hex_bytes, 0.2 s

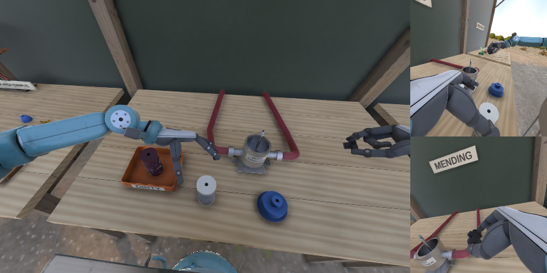R 397 319 248, -78 57 26, 32 0 95, 17, tips 15 24 124, 15 67 126, 7 45 64. L -17 365 207, 46 63 -62, -81 1 -59, 96, tips 15 12 123, 21 -106 124, 4 -106 125. Base. Camera 514, 0 76 65, 100 0 0

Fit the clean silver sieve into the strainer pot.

800800800800800800FB380080080080080080080080080079080894780080080031880076380A80087680980087A800800800800
